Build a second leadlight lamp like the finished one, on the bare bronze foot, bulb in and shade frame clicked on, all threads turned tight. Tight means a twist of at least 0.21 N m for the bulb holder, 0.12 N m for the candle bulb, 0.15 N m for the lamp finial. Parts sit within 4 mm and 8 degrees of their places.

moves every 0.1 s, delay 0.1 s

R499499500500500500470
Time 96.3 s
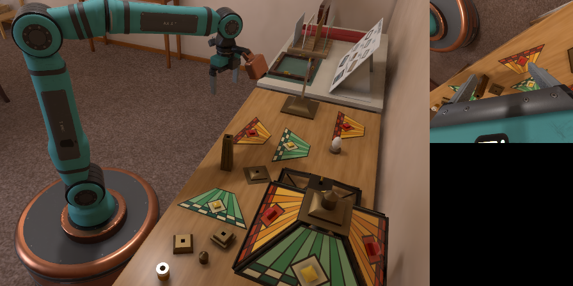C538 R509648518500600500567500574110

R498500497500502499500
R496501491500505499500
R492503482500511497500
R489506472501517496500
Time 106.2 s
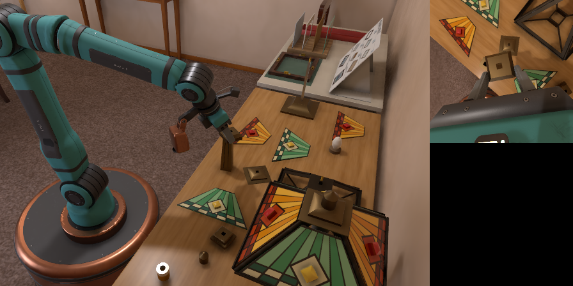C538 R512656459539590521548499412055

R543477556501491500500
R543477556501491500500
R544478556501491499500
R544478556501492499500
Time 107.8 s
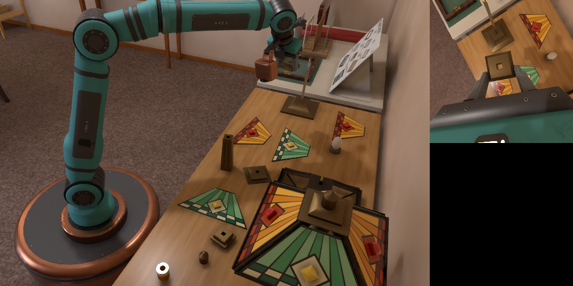C538 R569632533528589535577501436055

R543491557503487498500
R544497557503486498500
R544502556503486497500
R542506554503487497500
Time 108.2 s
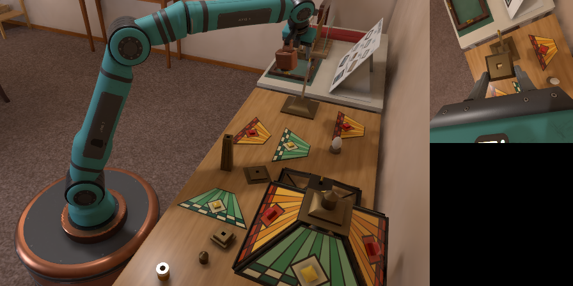C538 R583629552524588541585501448055

R538510549503490497500
R527515535502493498500
R515518521
R505514509
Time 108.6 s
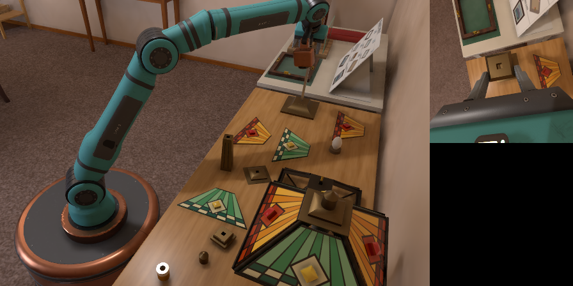C538 R596633568521586546591500459055

hold
hold
hold
hold
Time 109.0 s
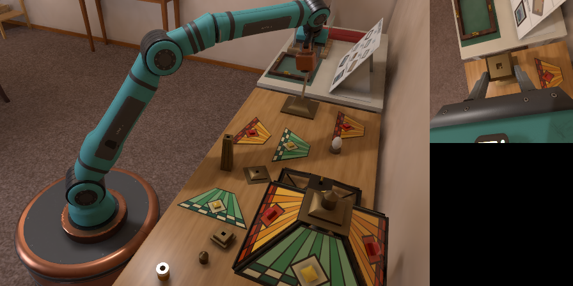C538 R598637570521586547592500460055

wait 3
R498497499
hold
hold
R498502499
R499506498
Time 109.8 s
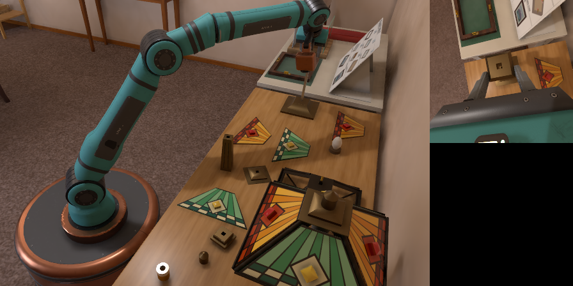C538 R598637570521586547592500460055

R499510498
R499512498
R498513499
R498513500
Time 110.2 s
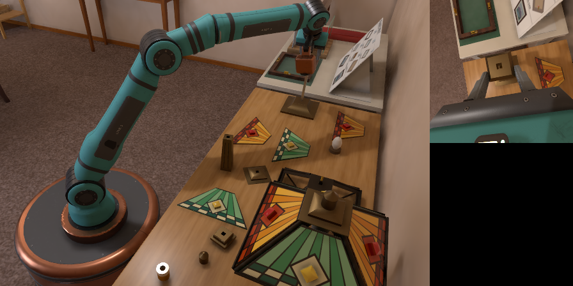C538 R598639570521586547592500460055

R498513500
R499513500
R498516500
R499520500
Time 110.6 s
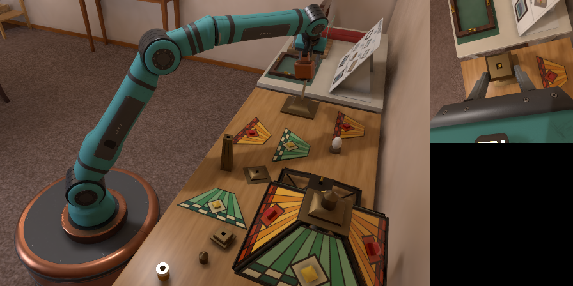C538 R598645570521586547592500460055

R498531500
R498542500
R498549500
R498553500
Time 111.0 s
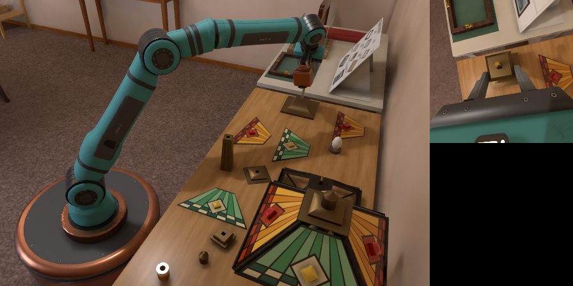C538 R598655570521586547592500460055

R498554500
R498554500
R498553500
R498550500
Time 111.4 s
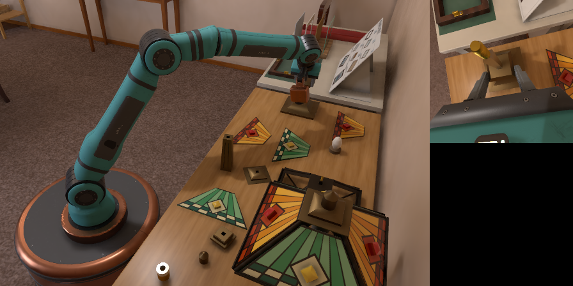C538 R598673570521586547592500460055

R498541500
R498529500
R498518500
R498511500
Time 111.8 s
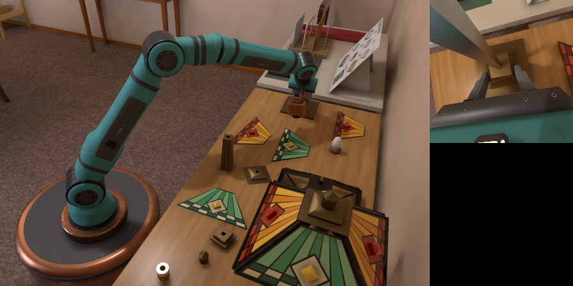C538 R598687570521586547592500460055

R498506500
hold
hold
hold
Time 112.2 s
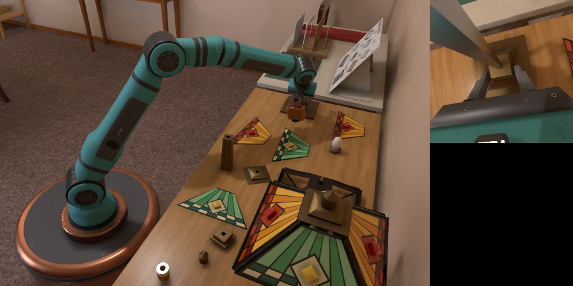C538 R598692570521586547592500460055

R499498500
hold
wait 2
R499498500500500499516
hold
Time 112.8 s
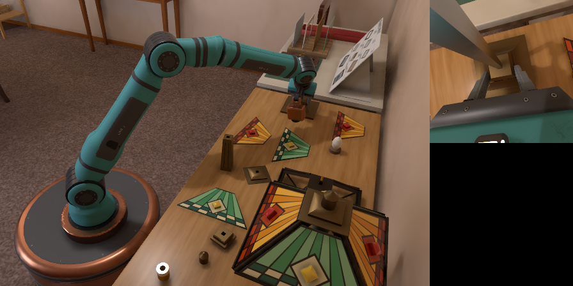C538 R598692570521586547592500460055

hold
hold
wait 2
R496489495500500501500
R491479490
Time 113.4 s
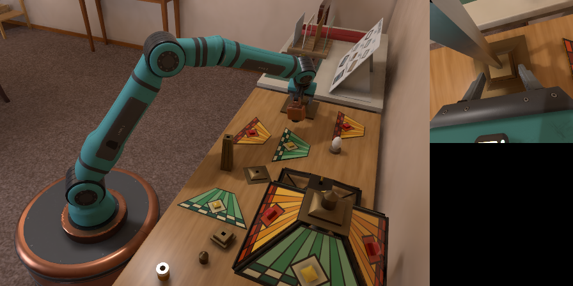C538 R598692570521586547592499460071

R477471481
R461469474
R446477471
R437485470
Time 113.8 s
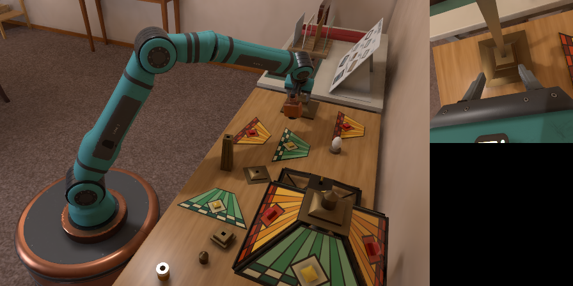C538 R591684564521586547592500460071

R432494472
R430498472
R429499473
R429499473
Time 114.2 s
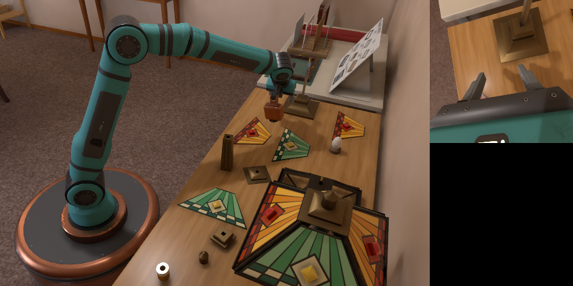C538 R569682554521586547591500460071

R429500473
R429500473
R430501473
R432501474
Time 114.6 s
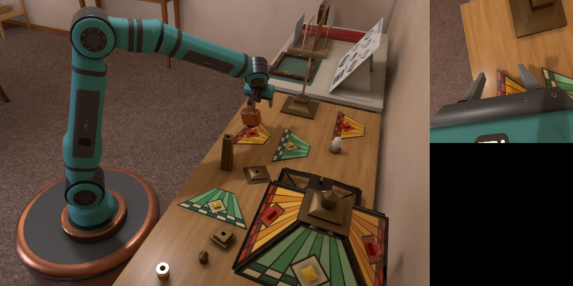C538 R547682545521586547591500460071

R441502478
R453501483
R471501490
R485500495
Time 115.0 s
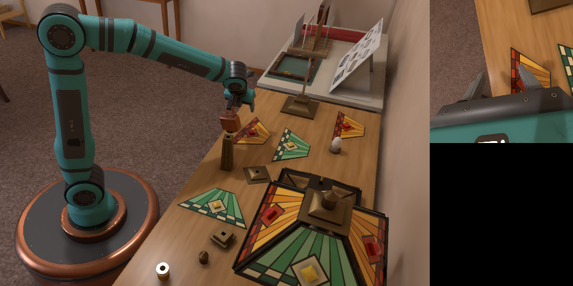C538 R528683537521586547591500460071

R495499498
hold
hold
hold
B500503500
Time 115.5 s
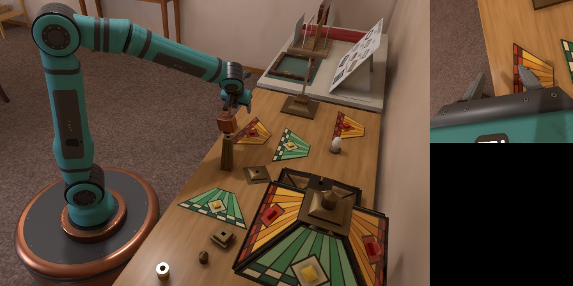C538 R526683537520586547592500460071

B499511500
B497522500
B495535500
B493546499
